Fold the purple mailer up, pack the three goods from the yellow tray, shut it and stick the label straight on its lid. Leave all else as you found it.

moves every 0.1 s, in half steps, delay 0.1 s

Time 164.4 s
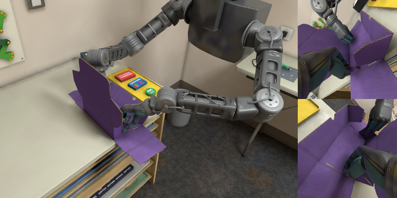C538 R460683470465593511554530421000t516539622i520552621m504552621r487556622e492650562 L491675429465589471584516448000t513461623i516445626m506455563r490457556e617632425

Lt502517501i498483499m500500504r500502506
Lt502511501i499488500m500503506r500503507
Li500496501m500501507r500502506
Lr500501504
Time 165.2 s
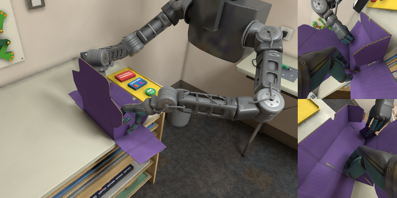C538 R460682470465593511554530421000t516539622i520552622m504552621r487556622e492650562 L494670429465589471584516448017t515476624i515431626m507457573r490460566e620630424

L578456480522492489500t500501500i500499500
L588476470531488485500t500513500i500487500
L599480467534488485500t500524500i500476500
L604480462534488485500t500529500i500471499
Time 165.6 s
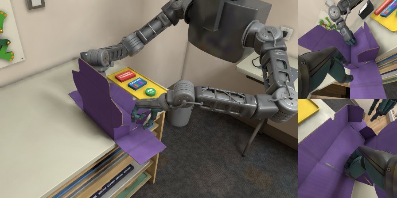C538 R460682470465593511554530421000t516540622i520552622m504552621r487556622e492650562 L512662424474596486589518457036t515488625i515417626m507457574r490460566e634627420

L604482462534490485500t501521499
L598492457529490489500t500514498i500488498e573478500
L593508449522488494500
L587526439513488501500
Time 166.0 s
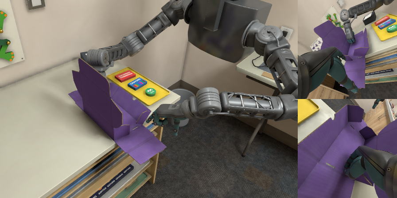C538 R460682470465593511554530421000t516540622i520552622m504552621r487556622e492649562 L532661416481598504593519468071t515512623i515395624m506457574r490460566e650623421

L580544435507488504500
L571560435503488506500
L562574443502490508500
L544590458501494507500
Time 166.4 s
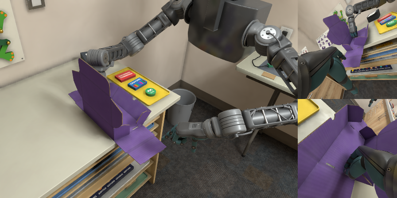C538 R460682470465593511554530421000t516540622i520552622m504552621r487556622e492649562 L546672404476597506594525476071t515513623i515396624m506457574r490460566e663623424

L523604479502496505500e504526509
L509612492502498505500e490540510
L506614497502500505500e483550513
L508588498e486542513
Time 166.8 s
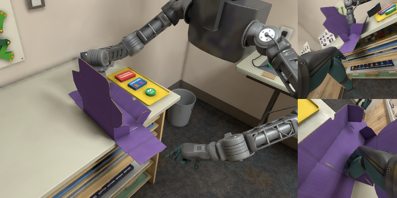C538 R460682470465593511554530421000t516540622i520552622m504552621r487556622e492649562 L549694401472596507593529478071t515513623i515396624m506457574r490460566e662631427

L505542498
hold
hold
L503500499
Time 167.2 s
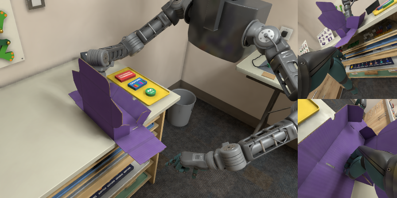C538 R460682470465593511554530421000t516540622i520552622m504552621r487556622e492649562 L549699401471596507593529478071t515513623i515396624m506457574r490460566e661634427

hold
hold
hold
hold
L504500498
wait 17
R504520500 L501500503
R504522500 L486504520499500502500
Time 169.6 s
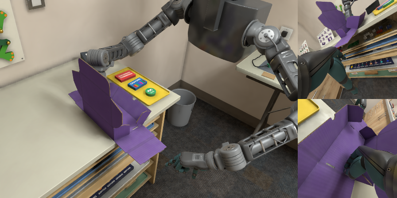C538 R460682470465593511554530421000t516540622i520552622m504552621r487556622e492649562 L549699401472596507593529478071t515513623i515396624m506457574r490460566e661634427

R504526500 L468508540501500503500
L458506550
R503526502 L460494546501500503500
L474470529502500504500
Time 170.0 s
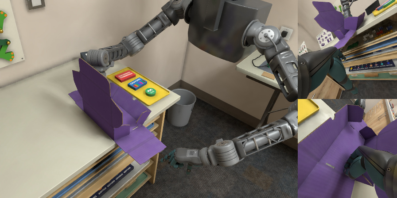C538 R460683470465593511554529421000t516539622i520552621m504552621r487556622e492649562 L542700409470595507593531478071t515513623i515396624m506457574r490460566e658636427

L487448515505500503500
L491436511505502503500e504474489
L487436515506502501500
L484436521507502499500i501497499
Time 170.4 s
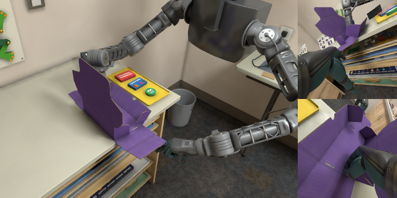C538 R460683469465593511554529421000t516539622i520551621m504551621r487556622e492650562 L538690413468594510592534478071t515513623i515396624m506457574r490460566e658632426

L479438525507502499500
L474442529507502499500i501496499
L472446533506500497500
L473448535507496492500
